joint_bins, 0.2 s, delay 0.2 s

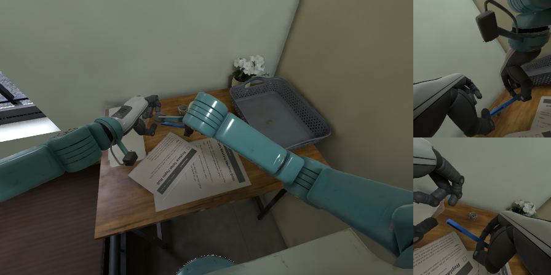R joints 42 12 -46 112 2 -100 78, 522 -58 111, 13 27 -95, 90 -43 0, 0, tips 18 36 106, 19 54 108, 7 45 63. L joints 68 42 -80 115 8 -35 74, 540 24 160, 34 -46 -82, -74 41 -53, 16, tips 17 -25 106, 17 -68 108, 6 -44 74. Torso joints 255. Camera 160 -19 550, 58 -15 -80, -26 -97 0

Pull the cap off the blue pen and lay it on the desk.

128 128 128 128 128 128 128 1 128 128 128 128 128 128 128 128 128 123 124 130 123 124 132 130 42 128 128 128 128 128 128 128 128 128 128
